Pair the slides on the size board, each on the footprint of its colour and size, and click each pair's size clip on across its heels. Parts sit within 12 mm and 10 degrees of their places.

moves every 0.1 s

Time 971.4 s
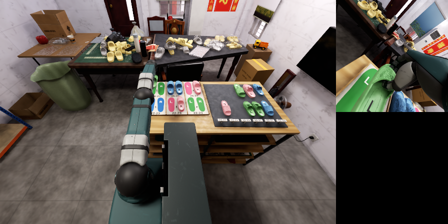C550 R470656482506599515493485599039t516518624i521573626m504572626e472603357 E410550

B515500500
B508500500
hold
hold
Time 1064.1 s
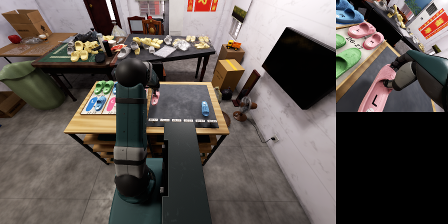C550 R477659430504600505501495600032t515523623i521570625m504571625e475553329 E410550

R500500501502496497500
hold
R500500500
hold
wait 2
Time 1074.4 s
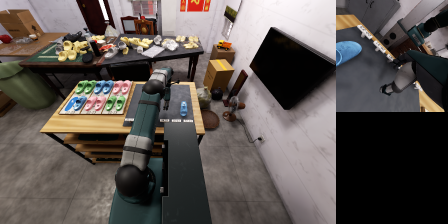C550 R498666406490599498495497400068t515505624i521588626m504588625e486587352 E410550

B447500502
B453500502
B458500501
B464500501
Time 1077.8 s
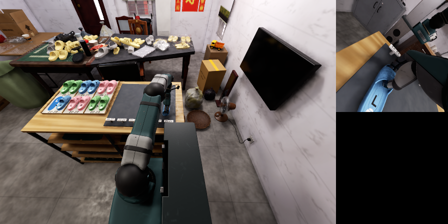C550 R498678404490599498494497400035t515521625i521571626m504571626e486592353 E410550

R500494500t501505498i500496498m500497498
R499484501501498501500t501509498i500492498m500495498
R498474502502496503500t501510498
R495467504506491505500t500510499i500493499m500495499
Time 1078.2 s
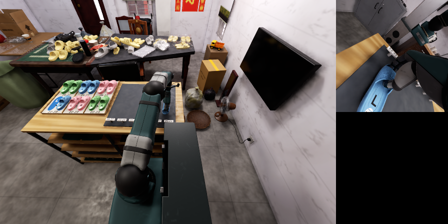C550 R498672405488599499497498400033t515522624i521570625m504570625e486588352 E410550

R493466508510485509500i499493499
R490473511513478512500
R487483514517471514500i500492498
R483492517521463515500
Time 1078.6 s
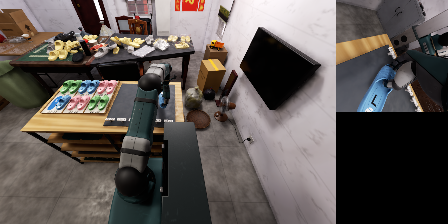C550 R493660410470595511527519406033t515522624i521570626m504570626e484576347 E410550

R481497519523456515500
R480500519524452513500
R480501518524449510500
R480500515524447506500
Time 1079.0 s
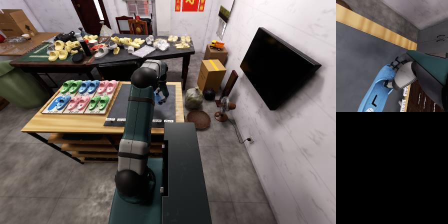C550 R483659418444582510571554455033t515522624i522570625m504570626e480566341 E410550

R481500513524446502500
R483500511523446498500
R485499510523446493500
R487498510523447489500
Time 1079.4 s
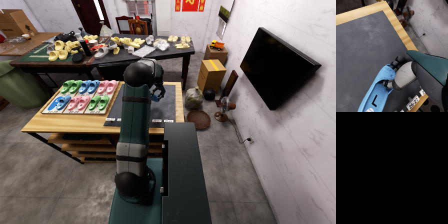C550 R476659422445583491575554537033t515522624i522570625m504570626e477559335 E410550

R489498509522448485500
R492499508521451482500
R493499508520455480500
R494499507518462480500
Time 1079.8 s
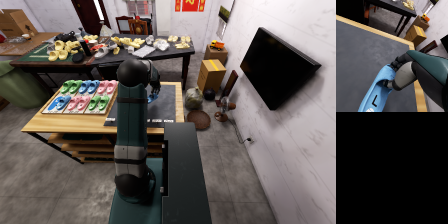C550 R473659426477597489535519592033t515522624i522570625m504570626e475554331 E410550

R496499506515469481500
R498500505511476484500
R498500503508483487500
R499500502506490492500
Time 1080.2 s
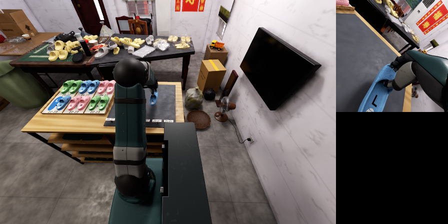C550 R473659429503600503500497600033t515522624i522570625m504570626e473553329 E410550

R499500501503495496500
hold
hold
R500500500500500500500
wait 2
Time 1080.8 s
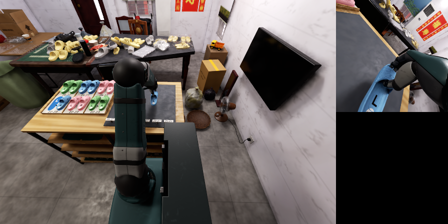C550 R473659429506600506495494600033t515522624i522570625m504570626e473553329 E410550

B503500500
B508500500
B513500500
B519500500
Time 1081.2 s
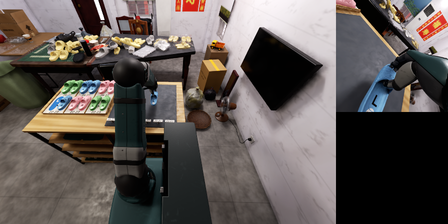C550 R473659429506600506495494600033t515522624i522570625m504570626e473553329 E410550

B524500500
B529500499
B534500499
B540500499
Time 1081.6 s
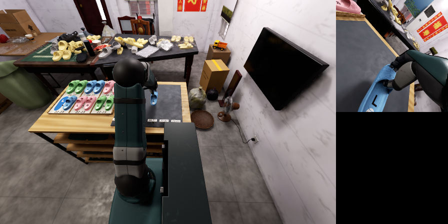C550 R473659429506600506495494600033t515522624i522570625m504570626e473553329 E410550

B545500499
B549500499
B552500499
B556500499
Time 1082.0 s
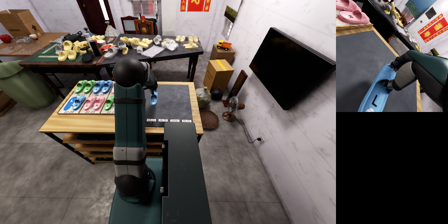C550 R473659429506600506495494600033t515522624i522570625m504570626e473553329 E410550

B560500499
B563500499
B566500499
B568500499
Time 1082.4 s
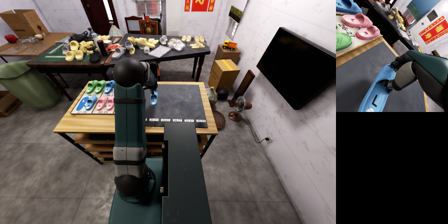C550 R473659429506600506495494600033t515522624i522570625m504570626e473553329 E410550

B571500499
B573500499
B574500499
B575500499
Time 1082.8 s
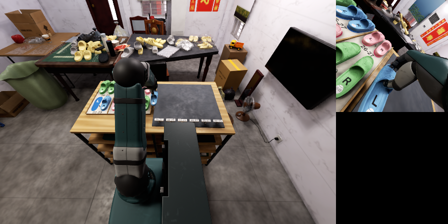C550 R473659429506600506495494600033t515522624i522570625m504570626e473553329 E410550

B575500499
B575500499
Rt502509499m500494498 B575500499
B574500499
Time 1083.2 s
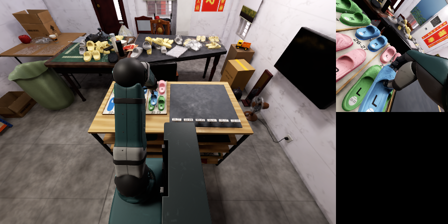C550 R473659429506600506495494600033t515522624i522570625m504570626e473553329 E410550

B573500499
B572500499
B570500499
B567500499
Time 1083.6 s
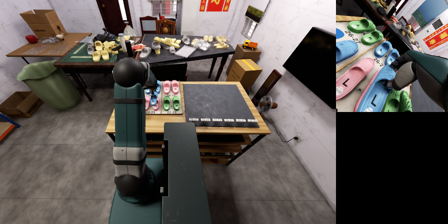C550 R474659429506600506495494600032t516522624i522570625m504569625e474553329 E410550

B565500499
B562500499
B558500499
B554500499
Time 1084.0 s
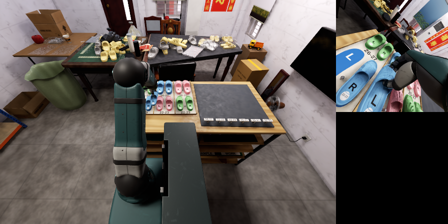C550 R474659429506600506495494600032t516522624i522570625m504569625e474553329 E410550

B550500499
B547500499
Rt500509498i499492498 B542500499
B537500500
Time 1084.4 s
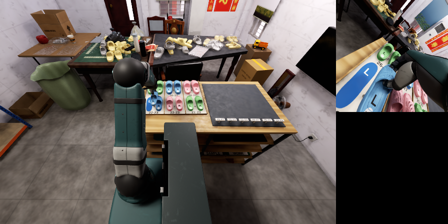C550 R474659429506600506495494600032t516522624i521570625m504569625e474553329 E410550

B532500500
B527500500
B522500499
B516500500
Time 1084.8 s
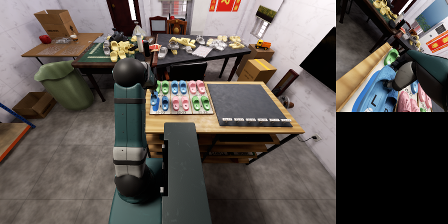C550 R474659429506600506495494600032t516522624i521569625m504569625e474553329 E410550

B510500500
B505500500
hold
hold
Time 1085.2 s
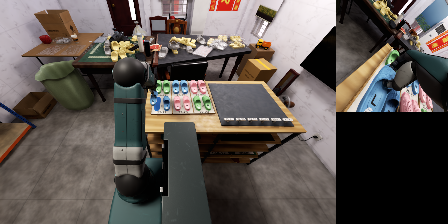C550 R473659429506600506495494600032t515522624i521569625m504569625e473553329 E410550

R502500501
R504500502499500499500t499509499i500493499
R506501502498499498500
R508503503498499498500
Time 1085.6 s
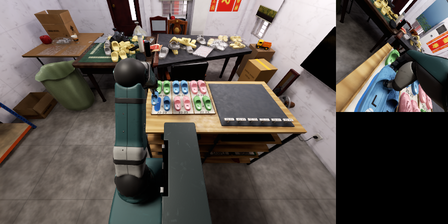C550 R475659430507600505495496600032t515522624i521569625m504569625e474553330 E410550

R508509503498499498500
R508514503
R506518502499499499500
R503521501
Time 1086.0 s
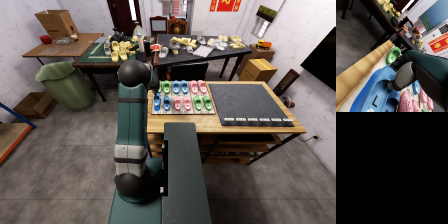C550 R478665431509600503493498600032t514522624i521569625m504569625e475557333 E410550

R501522501
R500521500
R500518500
R500514500
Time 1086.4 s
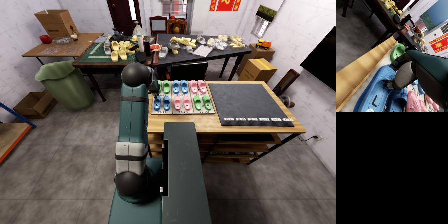C550 R478674431510600502493498600032t514522624i521569625m504569625e475561337 E410550

R500508500
hold
R500500499500500500500
hold
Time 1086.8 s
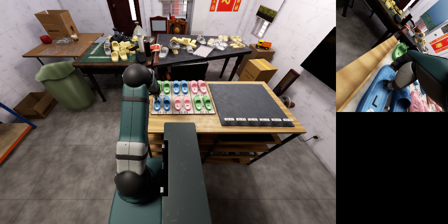C550 R478676431510599503493498600032t514522624i521569625m504569625e475562338 E410550

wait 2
R500499500t501505499i500496499m500498499
Rt500500499i500499500m500499500
R500498500t500498500i500502500m500502500
Rt500496500i500504500m500504500
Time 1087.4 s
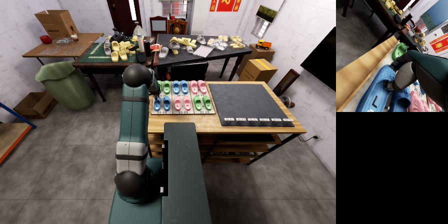C550 R478676431510599503493498600035t514520623i521570626m504570626e475562338 E410550

R500499500t500489501i500513500m500513500
R500498500t501481500i500519499m500519499
R500493500t501487501i500514500m500514500
R500487499t501495500i500506500
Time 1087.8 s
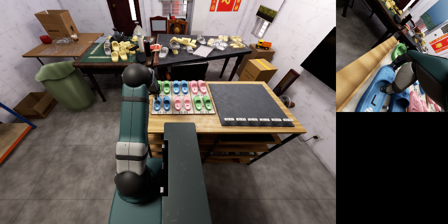C550 R478674431510599503493498600068t515505624i521588625m504587625e475561337 E410550

R500478497m500501500
R499472492
R497474477500502501500
R495480460500503503500
